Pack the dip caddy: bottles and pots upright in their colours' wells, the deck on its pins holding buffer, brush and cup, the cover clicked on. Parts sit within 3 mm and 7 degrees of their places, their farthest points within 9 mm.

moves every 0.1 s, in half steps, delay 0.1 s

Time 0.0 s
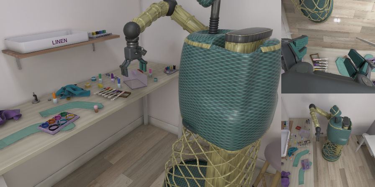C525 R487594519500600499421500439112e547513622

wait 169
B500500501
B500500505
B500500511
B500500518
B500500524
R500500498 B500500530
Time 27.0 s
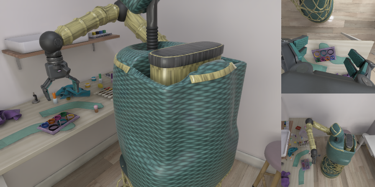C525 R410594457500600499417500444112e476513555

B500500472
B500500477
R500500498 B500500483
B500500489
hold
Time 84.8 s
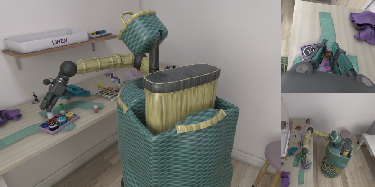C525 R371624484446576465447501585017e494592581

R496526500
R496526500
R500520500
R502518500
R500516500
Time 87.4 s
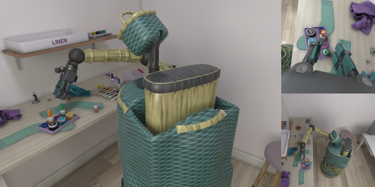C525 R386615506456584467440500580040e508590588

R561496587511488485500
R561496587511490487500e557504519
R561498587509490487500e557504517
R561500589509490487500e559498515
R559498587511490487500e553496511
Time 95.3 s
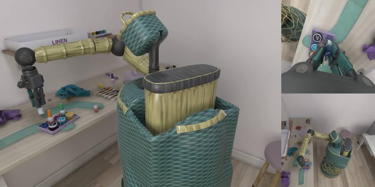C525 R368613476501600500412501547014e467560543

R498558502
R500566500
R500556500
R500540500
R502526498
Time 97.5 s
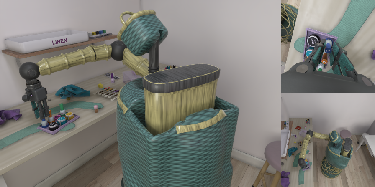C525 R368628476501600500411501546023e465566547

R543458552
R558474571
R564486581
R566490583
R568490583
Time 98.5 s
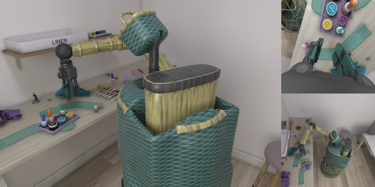C525 R399616515499600500412499547039e504563575

R567494585
R569494585
R568494583500502498500
R566494583
R567496585e583522526
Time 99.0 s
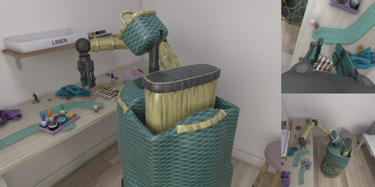C525 R418615538500600499412500548039e528566586

R569496585
R569496585
R568496583
R566498583
R566498583e575522508
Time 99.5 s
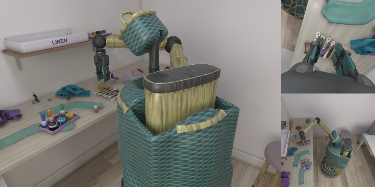C525 R439614564500600499412500548040e557573593

R566496583e574524506
R567498585e572522502
R567498585502502498500e570522500
R568500583
R566500583
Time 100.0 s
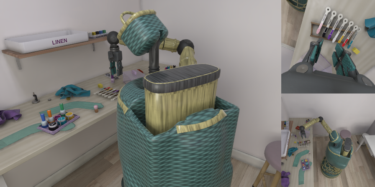C525 R458613588500600500413500548039e577579593

R566500583e565500487
R566500583e563486481
R566500583
R566500583
R569502585500502500500
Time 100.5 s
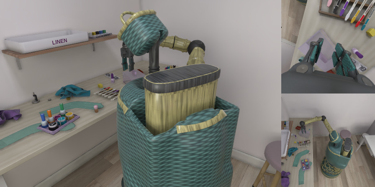C525 R474613608500600500413501548039e591579590

R569502585
R566504583
R564508583e534522494
R564512583e528524497
R566516583e526518495
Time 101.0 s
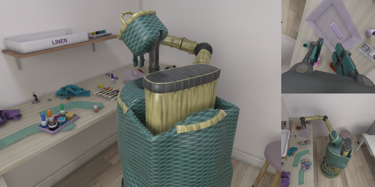C525 R493615632500600499413500549040e602584588

R564516581e522516495
R560520575e518518497
R554526567
R539528550
R522526529
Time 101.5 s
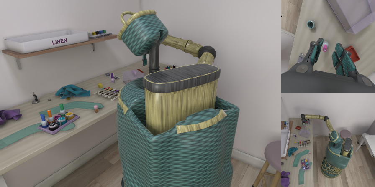C525 R512621655500600499413501549040e608590587

R507514512
R500502502502502500500
hold
hold
hold
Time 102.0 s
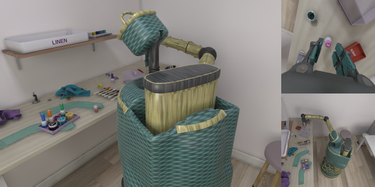C525 R514624658500600500413500550040e609590587

hold
hold
R496498498
hold
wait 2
R500514496
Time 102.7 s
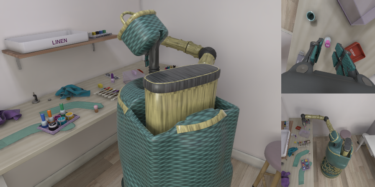C525 R514624658500600500413500550039e608590587

R502532494
R502544496
R500546498
R498536498
R500520498500500500470
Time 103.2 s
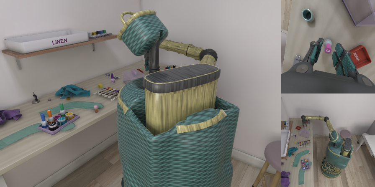C525 R514634657500600500413500550040e610593587

R500508500
R500504500
hold
hold
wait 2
R496486492
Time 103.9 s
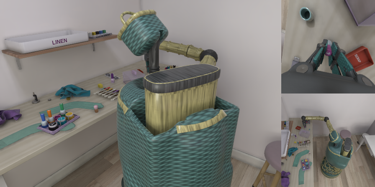C525 R514636657500600500413500550015e611595587

R489468485
R474446471
R464432458e482478503
R455428448
R451428442
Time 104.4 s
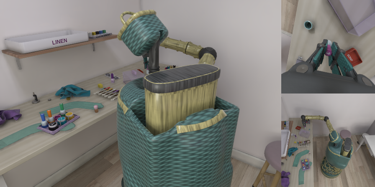C525 R508624650500600500413500550015e609591587

R449430439500498500500e474450497
R447434435e474442493
R442442431e472446493
R440452427e466462500
R436468425
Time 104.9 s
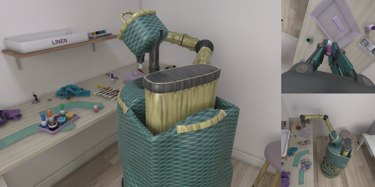C525 R492605630500600500413500549015e600576586

R434480423
R432488421
R432494419
R432496417498498500500
R432496419e450484507
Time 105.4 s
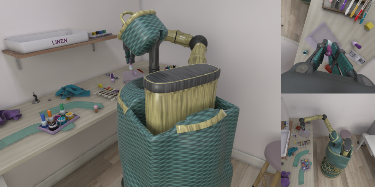C525 R475602610501600500413500549015e591570587

R432498419
R432500419
R432498419
R432498419
R432502419
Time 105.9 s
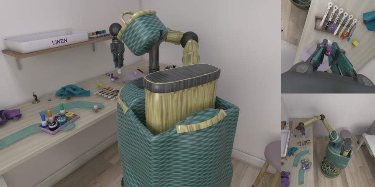C525 R456602588501600500413501549015e576564587

R432502419e434482497
R432500419e430484496
R432502419500498500500e428482494
R432504419
R432504419
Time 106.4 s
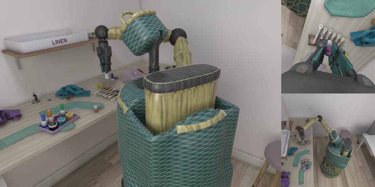C525 R438602566501600500412501548015e557558586

R434502419
R432502419
R432504419
R432506419
R434506419
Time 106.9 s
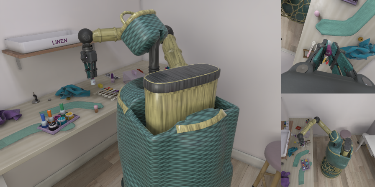C525 R417604541501600500412501548015e530551579

R434506421500498502500
R432508421
R434508419
R434508419
R432508419
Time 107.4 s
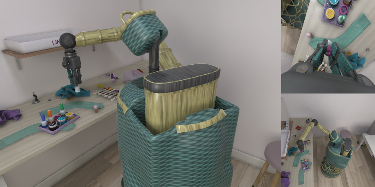C525 R400605521501600500412501547015e512548571

R432508419
R434510421
R438514427
R445520435
R459522452
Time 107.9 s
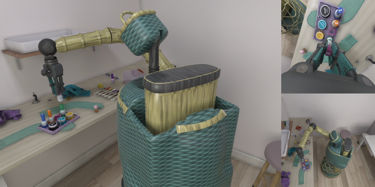C525 R382609500501600500412501547015e490548557

R476522471
R491512488
hold
R500500500500498500500
R500500500
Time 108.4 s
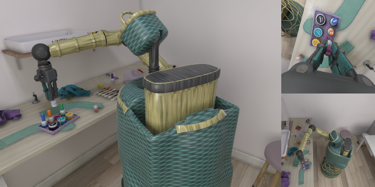C525 R377613494500600500412500547015e483550552

hold
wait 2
R502500502
R504500502
hold
hold
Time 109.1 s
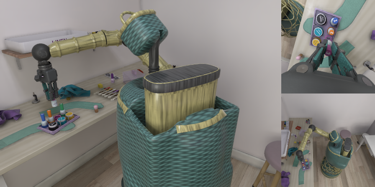C525 R378613494501600500411500546015e483550552

hold
R498518500
R498538500
R498556500
R500564500
